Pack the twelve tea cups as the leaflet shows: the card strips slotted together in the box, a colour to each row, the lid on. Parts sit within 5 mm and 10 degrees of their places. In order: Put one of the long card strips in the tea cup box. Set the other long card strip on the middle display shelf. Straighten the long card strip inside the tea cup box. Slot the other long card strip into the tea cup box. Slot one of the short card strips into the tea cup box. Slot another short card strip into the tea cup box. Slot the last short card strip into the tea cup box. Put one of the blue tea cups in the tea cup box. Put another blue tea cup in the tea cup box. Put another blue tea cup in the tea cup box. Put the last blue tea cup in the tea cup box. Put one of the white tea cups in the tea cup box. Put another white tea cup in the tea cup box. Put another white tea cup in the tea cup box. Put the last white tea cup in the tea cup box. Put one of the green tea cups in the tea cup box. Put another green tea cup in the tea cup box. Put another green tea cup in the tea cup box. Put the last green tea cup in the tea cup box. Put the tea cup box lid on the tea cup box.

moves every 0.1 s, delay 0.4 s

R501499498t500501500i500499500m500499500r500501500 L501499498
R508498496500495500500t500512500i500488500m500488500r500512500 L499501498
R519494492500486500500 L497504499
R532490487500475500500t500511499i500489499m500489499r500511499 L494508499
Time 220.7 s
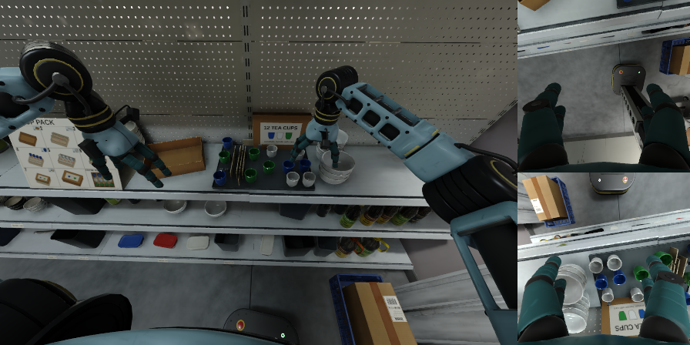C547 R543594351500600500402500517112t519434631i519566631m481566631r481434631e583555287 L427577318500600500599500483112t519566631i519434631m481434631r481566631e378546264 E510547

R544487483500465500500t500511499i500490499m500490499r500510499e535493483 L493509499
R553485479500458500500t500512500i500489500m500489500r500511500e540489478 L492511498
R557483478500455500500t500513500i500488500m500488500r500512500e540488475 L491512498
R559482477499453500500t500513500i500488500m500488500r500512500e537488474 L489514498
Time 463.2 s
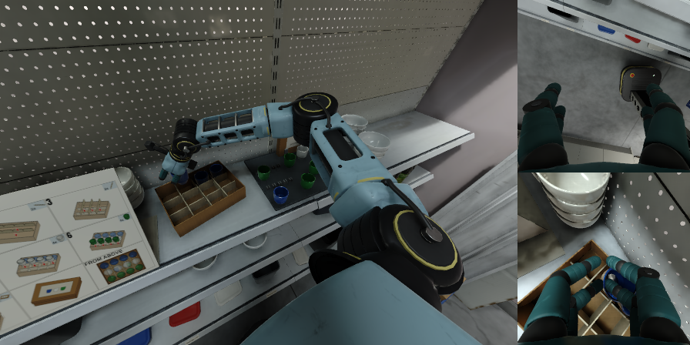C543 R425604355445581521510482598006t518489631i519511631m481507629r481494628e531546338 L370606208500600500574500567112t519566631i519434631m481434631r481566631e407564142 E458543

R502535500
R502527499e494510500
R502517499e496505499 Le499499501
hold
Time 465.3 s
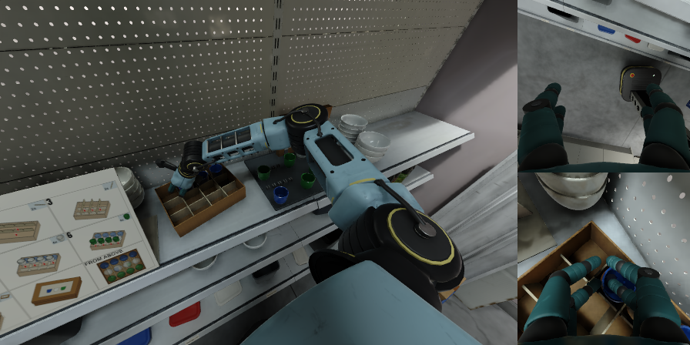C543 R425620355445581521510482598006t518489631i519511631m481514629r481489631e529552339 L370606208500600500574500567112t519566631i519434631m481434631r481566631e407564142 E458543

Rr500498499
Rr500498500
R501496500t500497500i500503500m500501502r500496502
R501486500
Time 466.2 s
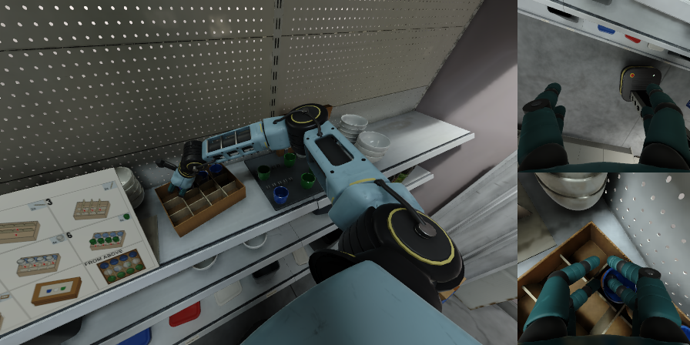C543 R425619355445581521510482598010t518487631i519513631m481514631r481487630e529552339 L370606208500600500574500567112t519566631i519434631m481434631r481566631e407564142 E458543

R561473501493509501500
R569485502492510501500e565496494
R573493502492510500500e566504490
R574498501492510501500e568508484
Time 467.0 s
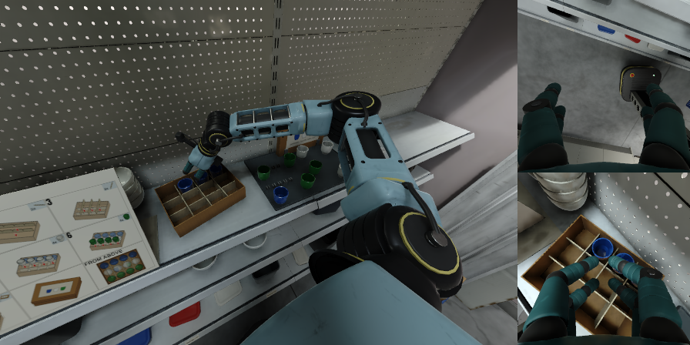C543 R448599356446582521525492597012t518486631i519514631m481514631r481486631e554545338 L370606208500600500574500567112t519566631i519434631m481434631r481566631e407564142 E458543

R574501501493510502500
R574500501493510502500
R574500500493510503500
R574502500493510503500
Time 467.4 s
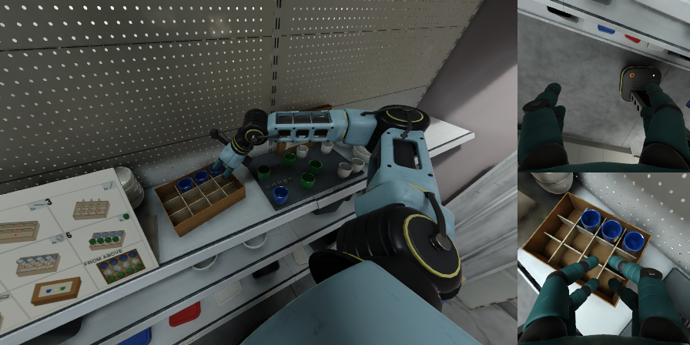C543 R471599357447582520535500594012t518486631i519514631m481514631r481486631e576550330 L370605208500600500574500567112t519566631i519434631m481434631r481566631e407564142 E458543

R573505500493510503500e534527441
R568511500494510503500
R554521500495508503500
R538530500496507502500
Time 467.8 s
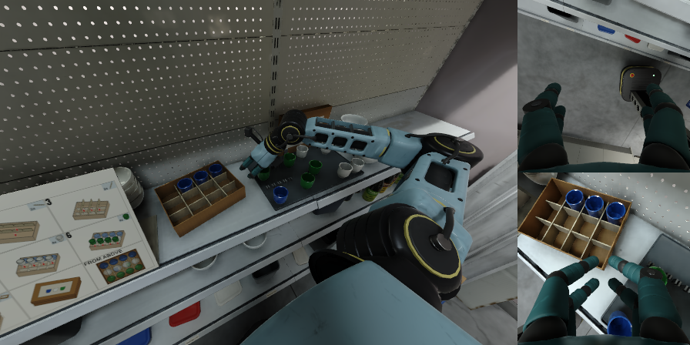C543 R494599357446582520545508589012t518486631i519514631m481514631r481486631e593559315 L370605208500600500574500567112t519566631i519434631m481434631r481566631e406564142 E458543

R523532500497504501500
R511527500
R505517499
hold
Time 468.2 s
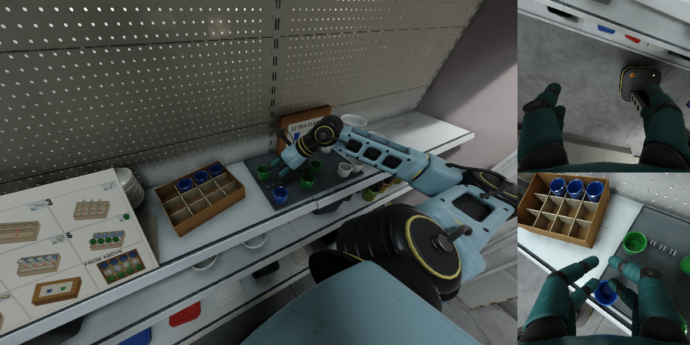C543 R514602358444581520553516583012t518486631i519514631m481514631r481486631e603567298 L370606208500600500574500567112t519566631i519434631m481434631r481566631e406564142 E458543

hold
hold
hold
hold
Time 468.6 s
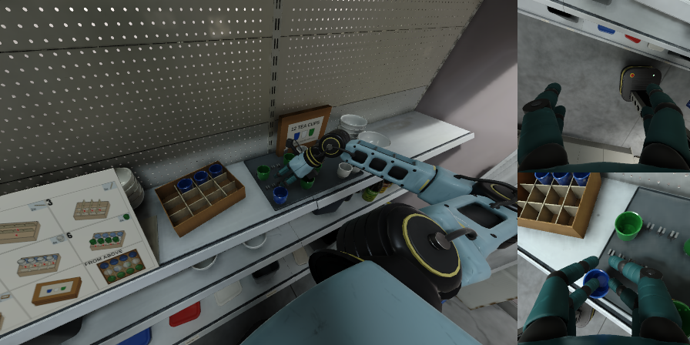C543 R520610358444580520556518581012t518486631i519514631m481514631r481486631e605568293 L370606208500600500574500567112t519566631i519434631m481434631r481566631e406564142 E458543

hold
hold
R499500499
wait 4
R502509500e500504499
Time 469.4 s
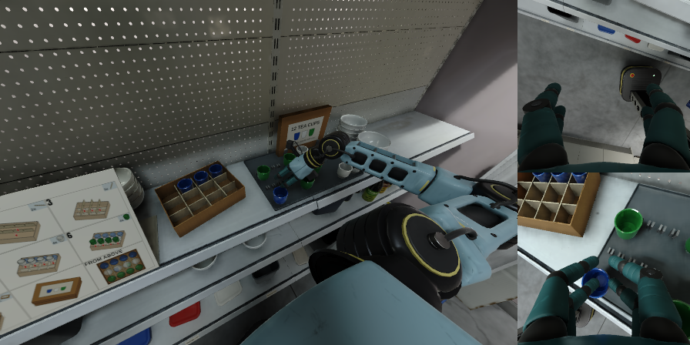C543 R520612358444581520556518581012t518486631i519514631m481514631r481486631e605567292 L370606208500600500574500567112t519566631i519434631m481434631r481566631e406564142 E458543

R503519501
R503524501
R503522501
R502515500
hold
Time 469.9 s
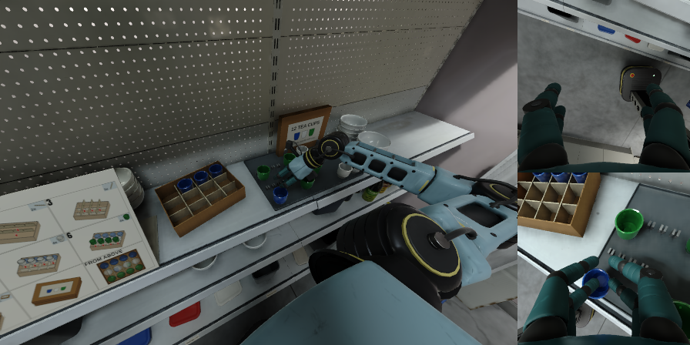C543 R520612358444581520556518581012t518486631i519514631m481514631r481486631e605567293 L370606208500600500574500567112t519566631i519434631m481434631r481566631e406564142 E458543

hold
hold
hold
Rt500503500i500497500m500492499r500508499
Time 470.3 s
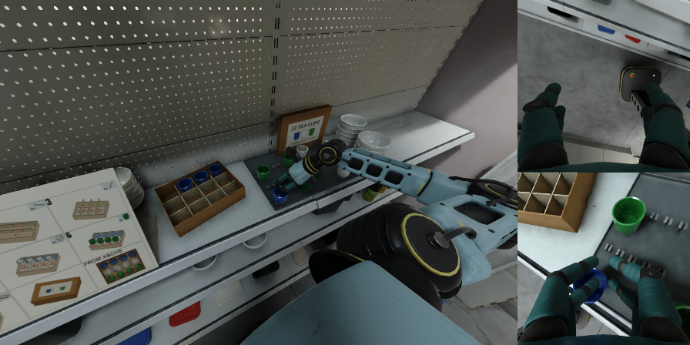C543 R521619358444581520556518581012t518486631i519514631m481514631r481486631e605568293 L370605208500600500574500567112t519566631i519434631m481434631r481566631e406564142 E458543

Rm500487495r500513495
Rm500489496r500512496
Rm500491495r500509495
Rm500486493r500514493
Rm500484491r500516492
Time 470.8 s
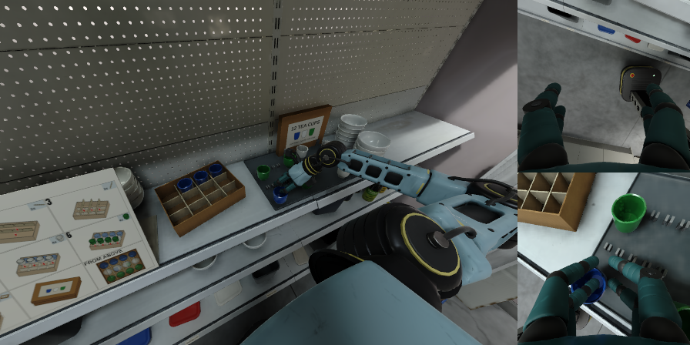C543 R521620358444581520556518581011t518487631i519514631m481513631r481487631e605567293 L370605208500600500574500567112t519566631i519434631m481434631r481566631e406564142 E458543

Rm500484491
hold
Rm500484491
hold
